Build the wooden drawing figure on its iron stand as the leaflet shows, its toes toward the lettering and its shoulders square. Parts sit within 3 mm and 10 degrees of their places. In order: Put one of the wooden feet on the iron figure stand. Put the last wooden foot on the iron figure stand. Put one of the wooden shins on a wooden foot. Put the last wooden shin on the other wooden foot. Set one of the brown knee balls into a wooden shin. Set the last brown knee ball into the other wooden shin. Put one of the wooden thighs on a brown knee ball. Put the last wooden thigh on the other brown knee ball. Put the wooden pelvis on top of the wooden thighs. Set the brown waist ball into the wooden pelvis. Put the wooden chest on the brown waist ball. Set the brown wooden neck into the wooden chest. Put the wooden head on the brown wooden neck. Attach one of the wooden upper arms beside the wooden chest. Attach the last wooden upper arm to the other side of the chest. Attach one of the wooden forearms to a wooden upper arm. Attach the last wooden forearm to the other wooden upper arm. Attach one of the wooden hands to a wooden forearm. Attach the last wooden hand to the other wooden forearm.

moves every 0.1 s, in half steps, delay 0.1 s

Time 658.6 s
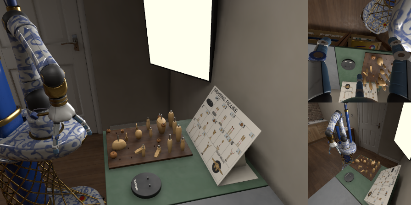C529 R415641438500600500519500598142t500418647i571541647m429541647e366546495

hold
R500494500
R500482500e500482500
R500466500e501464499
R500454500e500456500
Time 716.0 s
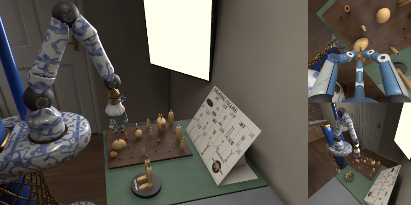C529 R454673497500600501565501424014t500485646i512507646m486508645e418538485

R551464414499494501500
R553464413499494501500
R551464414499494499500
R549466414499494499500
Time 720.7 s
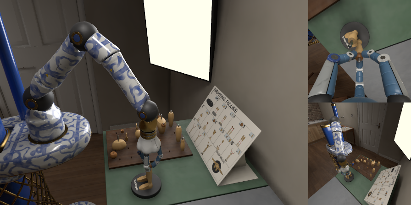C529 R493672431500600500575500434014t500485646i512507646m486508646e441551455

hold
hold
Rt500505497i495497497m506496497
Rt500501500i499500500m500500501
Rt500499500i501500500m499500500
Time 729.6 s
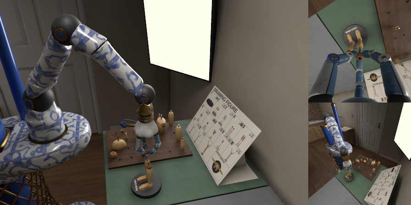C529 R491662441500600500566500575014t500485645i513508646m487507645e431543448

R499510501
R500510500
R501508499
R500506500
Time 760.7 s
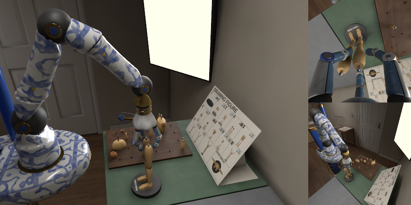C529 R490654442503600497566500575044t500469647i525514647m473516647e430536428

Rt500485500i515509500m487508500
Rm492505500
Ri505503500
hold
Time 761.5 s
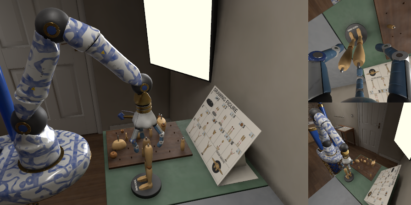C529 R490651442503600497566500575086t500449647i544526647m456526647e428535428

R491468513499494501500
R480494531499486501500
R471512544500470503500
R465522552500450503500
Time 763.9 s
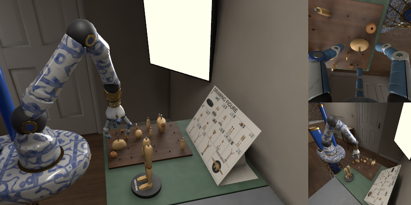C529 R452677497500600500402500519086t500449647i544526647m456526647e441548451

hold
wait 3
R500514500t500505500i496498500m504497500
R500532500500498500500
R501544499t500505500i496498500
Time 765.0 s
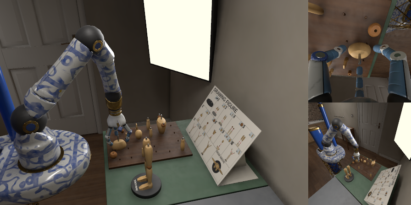C529 R452690497500600500402500518073t500456647i539522647m461523647e445555459

R500530500t500505500i495498500m505497500
R500516500t500505500i495498500m505497500
R500504500500498500500t500505500i495497500m505497500
Rt500505500i495497500m505497500
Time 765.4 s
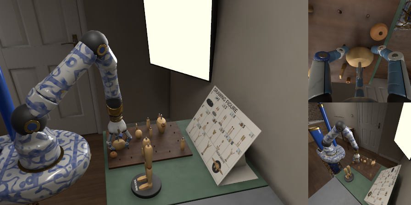C529 R452697497500600500402500518062t500462647i534520647m466520647e446560464

Rt500505500i495497500m505497500
Rt500505500i495497500m505497500
Rt500505500i495497500m505497500
Rt500504499i495497498m505497498
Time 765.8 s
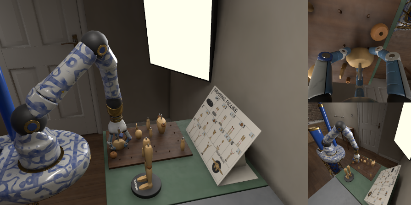C529 R452697497500600500402500518050t500468647i529517647m471517647e447560464

Rt500509497i488493495m513493495
Rt500515494i481489491m520489491
Rt500515494i480490492m521488491
R500496500i481493493
R500480500i482495494m521487491
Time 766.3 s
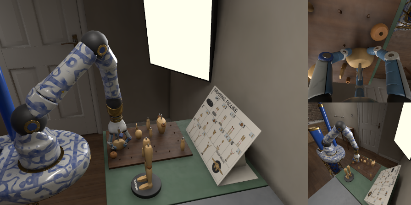C529 R452697497500600500402500518045t500471646i527513645m472517647e447560464

R500458497i482496494m520487491
R503434494
R507420490500502500500
R511416483500506500500
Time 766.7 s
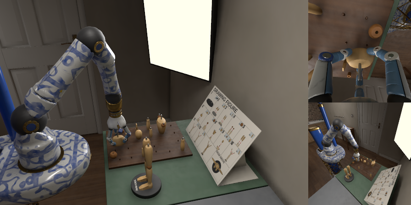C529 R452688497501600500402500518045t500471646i526513645m471516647e445554457

R515418475501512501500
R521420468500528503500t500512496i482497494
R527424459499544501500
R530426452499554501500
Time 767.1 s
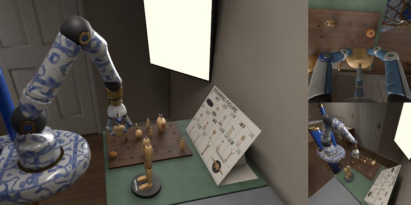C529 R456670491501600501404500529045t500471645i526514645m471516647e438543443

R534430445499560501500
R538434440500562500500
R541438435500562500500
R544444432499562501500
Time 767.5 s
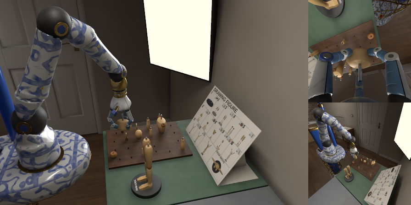C529 R463654479501600501426500567045t500472645i525515645m470516647e426535433

R545446430499562501500
R546446429499562501500
R544448429499562501500i482497494m523488490
R545450427500562500500
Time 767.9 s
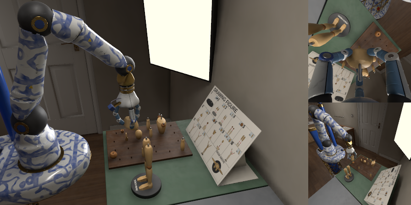C529 R473642464500600500466500594045t500472645i525515645m470516647e417531428

R546450429499562499500
R546452429497558500500
R544454429499554501500
R537464439500538500500
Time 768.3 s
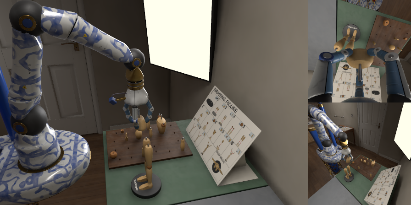C529 R484630447500600500513500599045t500472645i525515645m470516647e414530425

R530478452499520499500
R519498471
R508512488t499510496i483497494m524488490
R501510499
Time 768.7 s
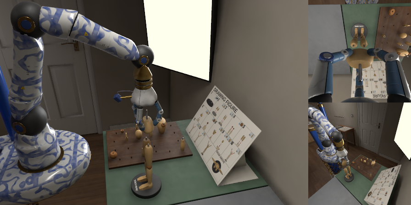C529 R490626437500600500531500595045t500472645i525516645m470516647e416531423

hold
hold
R500500500
Rt499509497i484497495
hold
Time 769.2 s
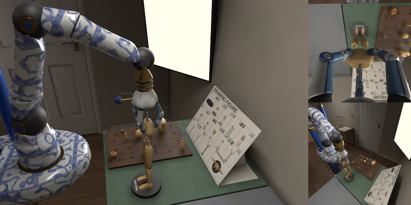C529 R491627436500600500531500595045t500472645i525516645m470517647e417531423

hold
R499506499
R496516496500498500500
R494526497500496500500
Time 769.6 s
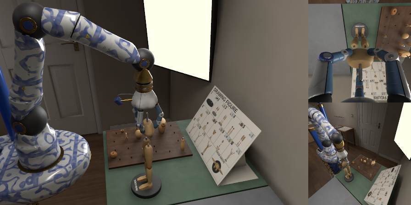C529 R490628436500600500531500595045t500472645i525516646m470517647e417531423

R496530499500496500500
R497530497
R499526499
R500518500t499509497i484498495m524489489
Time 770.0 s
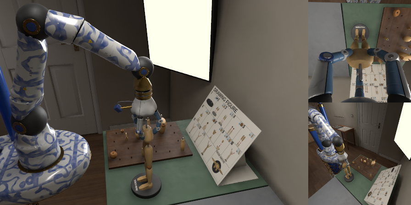C529 R490635436500600500529500596045t500472645i525516646m470517647e419532423

R500510500
hold
hold
hold
R500500500
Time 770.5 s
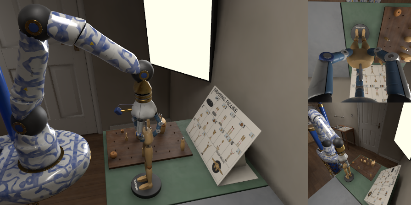C529 R490637436500600500529500596045t500472645i525516646m470517646e421532422

R500504500
R500506500
R500506500
R500506500
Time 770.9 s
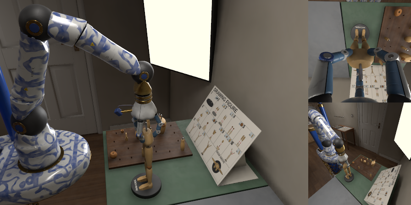C529 R490638436500600500529500596045t500472645i525516646m470517646e421533422

R500506500
R499506499
R499508499
R500508500
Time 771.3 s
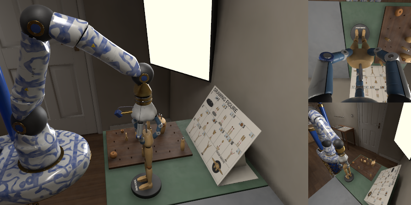C529 R490640436500600500529500596045t500472645i525516646m470517646e422533422

R500508500
R500506500
Rt499508498i483498495m524489490
R500502500
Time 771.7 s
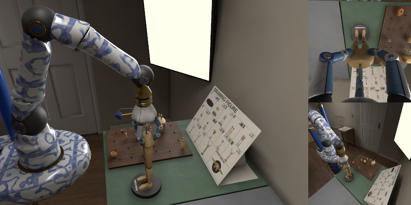C529 R490641436500600500529500596045t500472645i525516646m470517646e423533422

hold
R500500500
hold
R500500500
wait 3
Rt499507497i486495495m522490491
Rt500503499i493499498m510495497
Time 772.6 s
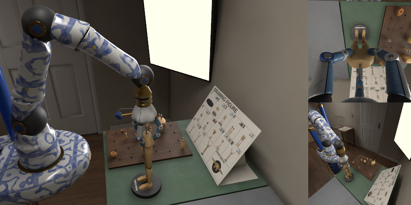C529 R490641436500600500529500596045t500472646i525516646m470517646e423533422

Rt500499500i500501500m500500501
Ri500501500m499500500
Rt500498500i501502500m499501500
Rt500498500i502502500m499501499
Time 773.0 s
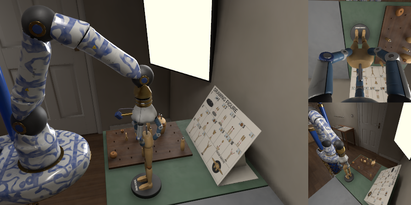C529 R490641436500600500529500596048t500471646i527516646m468518647e423533422

Rt500496500i503503500m497502499
Rt500489500i510505500m492505499
Rt500484500i513507500m488507500
Rm492505500
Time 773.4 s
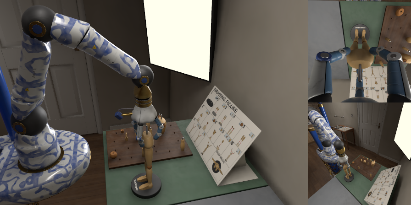C529 R490641436500600500529500596061t500463646i532520646m464521646e423533422

Ri507503500m497502500
hold
hold
R500484500
R500462500
